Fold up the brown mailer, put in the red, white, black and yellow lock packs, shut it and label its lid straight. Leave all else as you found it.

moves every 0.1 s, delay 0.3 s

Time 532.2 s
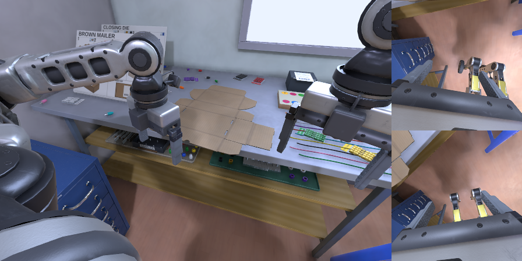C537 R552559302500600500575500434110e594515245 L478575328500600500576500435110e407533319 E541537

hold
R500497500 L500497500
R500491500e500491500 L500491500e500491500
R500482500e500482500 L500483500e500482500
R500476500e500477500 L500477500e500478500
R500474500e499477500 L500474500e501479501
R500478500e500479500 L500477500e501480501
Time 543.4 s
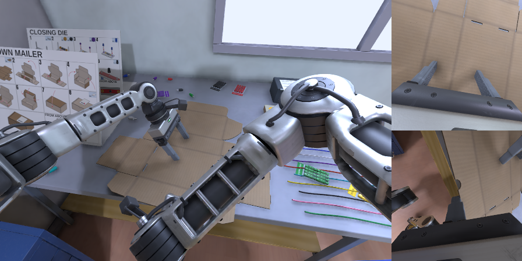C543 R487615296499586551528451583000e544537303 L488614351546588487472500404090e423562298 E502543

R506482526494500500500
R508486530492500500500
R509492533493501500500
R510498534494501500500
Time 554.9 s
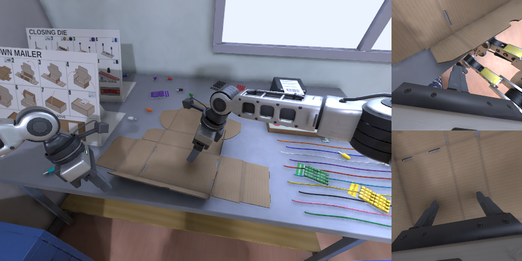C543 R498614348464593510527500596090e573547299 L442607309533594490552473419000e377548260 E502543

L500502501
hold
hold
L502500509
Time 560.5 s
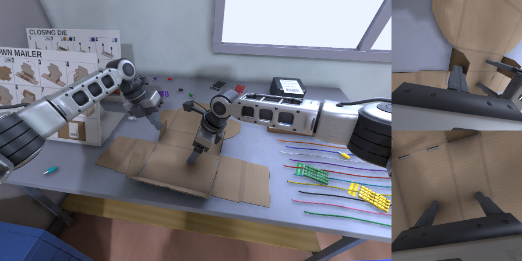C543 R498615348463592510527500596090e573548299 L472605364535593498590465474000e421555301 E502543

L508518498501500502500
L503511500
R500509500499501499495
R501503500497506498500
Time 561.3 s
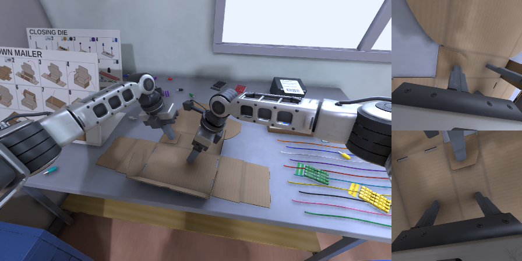C543 R499614348467594510536503593074e573547299 L479613362532595499591469474000e425558300 E503543

R511466503487535492494 L488464503501501504510
R516476504487535492500 L490461500501505503508
R521486506486535493495 L492464496501511503516
R526495508486535493500 L492477490501522503500
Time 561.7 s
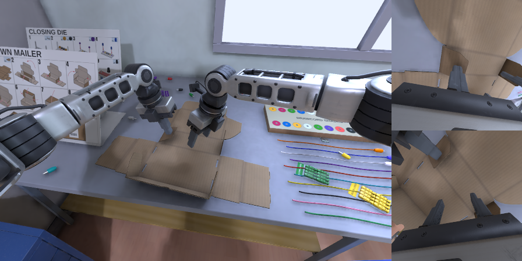C543 R503599349481598505576511564057e569536302 L475603363527596499593474473010e423553301 E502543

R528500508487534492495 L491490484501532503529e493490500
R527502508487533492500 L490496482501536503500
R526502507488532493500 L490497482501537503519
R520502505491525495500 L490497482501537502500
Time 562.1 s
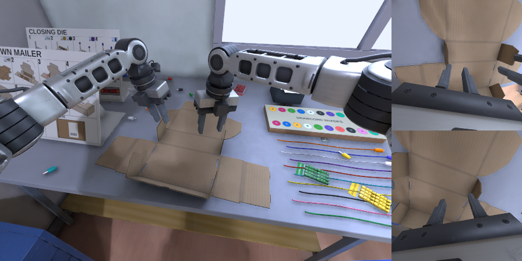C543 R513596352491599492598510515047e565534302 L472593359521597494581479445046e420548302 E502543

R514501504494517496500 L490496482501536502518
R506500502497509498500 L490496482502536503500
R502500501 L490496483502536503519
L490496484501536503500
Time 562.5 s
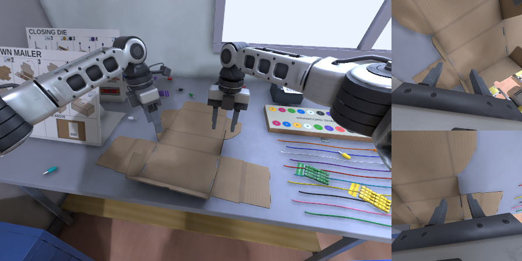C543 R522596354494598481597501476047e561535303 L467591351512598487541483410083e417546301 E502543

L491497485501534503507e492493498
L493498488501526502500
L495498492500517501500
L497499496500509501500
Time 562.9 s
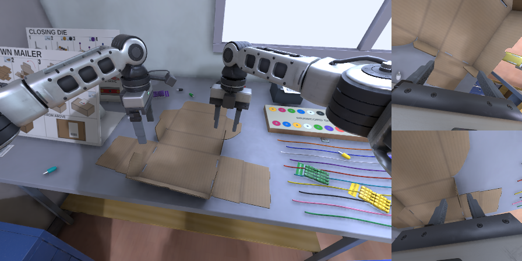C543 R523596355494598480596500473047e561535303 L463590344500599486490486401109e413545300 E502543

hold
hold
hold
hold
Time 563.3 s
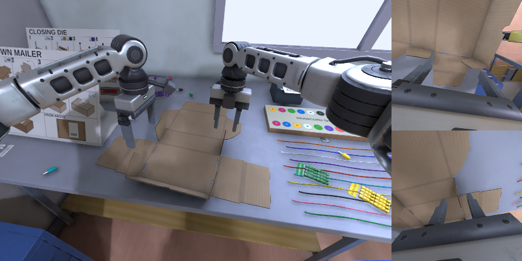C543 R523596355494598480596500473047e561535303 L461589341496599487474487404109e412544299 E502543

hold
R500500499
hold
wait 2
R500506499498500500500
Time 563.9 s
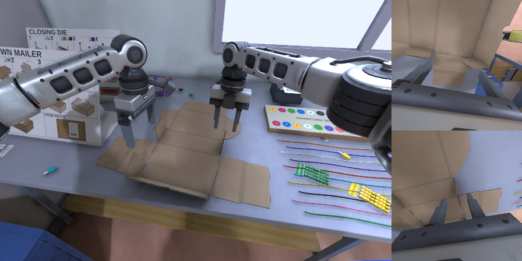C543 R523596354494598480596500473047e561535303 L462589341496599487474487404109e412544299 E502543

R500513497497500500500
R499519496 L500500501
R499521495499500501500e500508500
R499519495
R499514497500500500460
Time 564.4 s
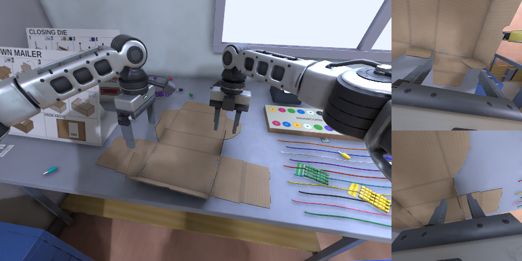C543 R523600354494597477596500473047e559538303 L462589341496599487474487404109e412544299 E502543

R499508498500500500460
R499503499500500500460
R500500500
R500500500500500500460
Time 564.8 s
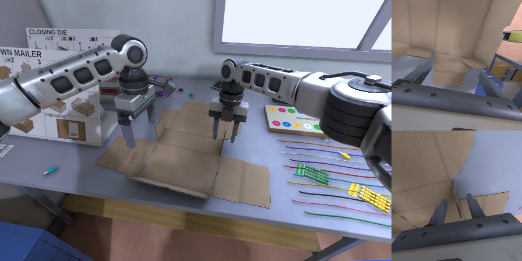C543 R522607352494597477596500473047e560541302 L462589342496599487474487404109e412544299 E502543

hold
R500500500
hold
hold
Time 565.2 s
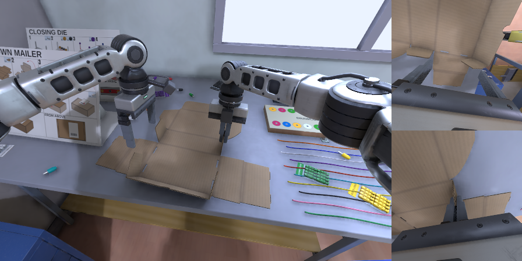C543 R522608352493597477596500473003e560541302 L462589342496599487474487404109e412544299 E502543

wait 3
R500500500501500500500
R500498499507500498500
R499497496514500496500
R499496494519500494500
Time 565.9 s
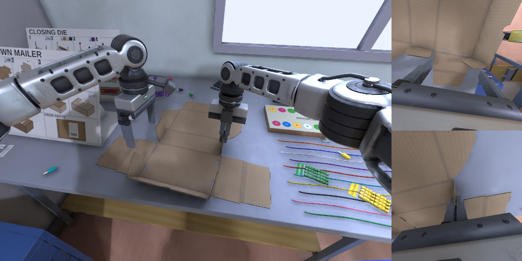C543 R522608352493597477596500473002e560541302 L462589342496599487474487404109e412544299 E502543

R498495492522500493500
R498496490526500493500e523478495 Le500500500
R497496488529500492500
R497498487530499491500
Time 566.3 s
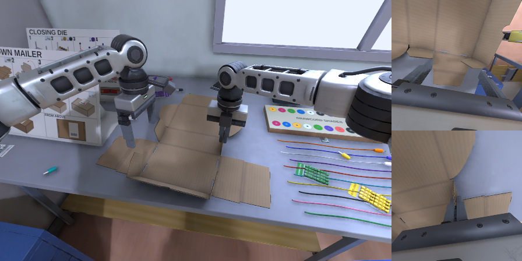C543 R521606350500600499596500473002e573534301 L462589342496599487474487404109e412544299 E502543

R496499487530499491500
R496500488526499492500
R497501490521500494500
R498501494514500496500
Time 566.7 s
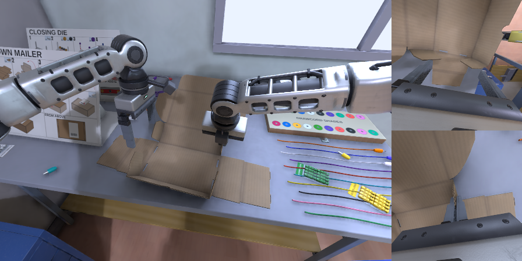C543 R520604345512590542596500473002e577527300 L462589342496599487474486404109e412544299 E502543

hold
hold
R500500500
hold
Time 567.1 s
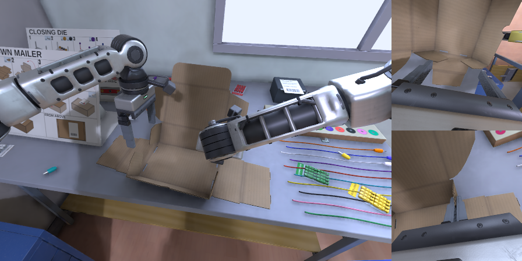C543 R519604341517575564596500473002e573529301 L462589342496599487474487404109e412544299 E502543

L501504500
L501510501500501500500
L500514501
L500514501
L500510500
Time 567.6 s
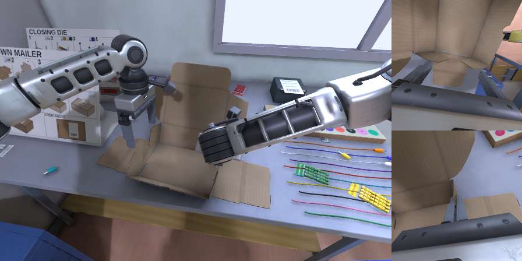C543 R519604341518575564596500473002e573529301 L462590342497599487474487404109e412545299 E502543

L500507499
L499507498
L498508495499500500500
R500500501501500499533 L498509492500500500500
